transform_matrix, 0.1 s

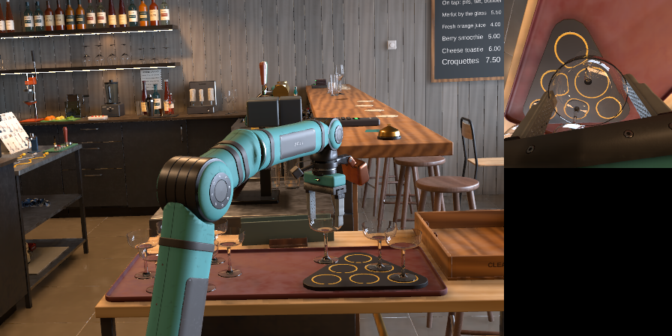R 633 -453 169, 0 1 -100, 85 53 0, 91. Camera -1024 -101 599, 98 -10 -17, -11 -99 -4
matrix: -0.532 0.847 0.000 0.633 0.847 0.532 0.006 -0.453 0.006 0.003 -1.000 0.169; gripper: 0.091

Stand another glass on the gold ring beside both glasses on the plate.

matrix: -0.473 0.881 -0.002 0.586 0.881 0.473 0.002 -0.506 0.003 -0.001 -1.000 0.159; gripper: 0.086
